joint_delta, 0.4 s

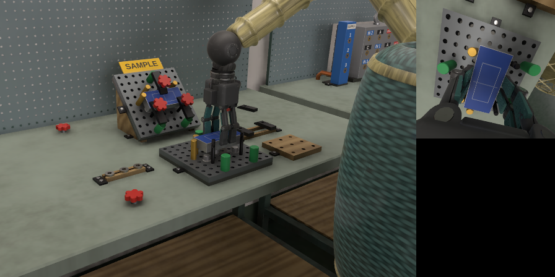R joints 131 17 59 118 -58 -60 -8, 558 80 83, 0 1 -100, -100 1 0, 58. Torso joints 487. Base. Camera -259 804 489, 71 -60 -36, -63 -77 3

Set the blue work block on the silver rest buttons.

R497496494501495508503490 B500500500
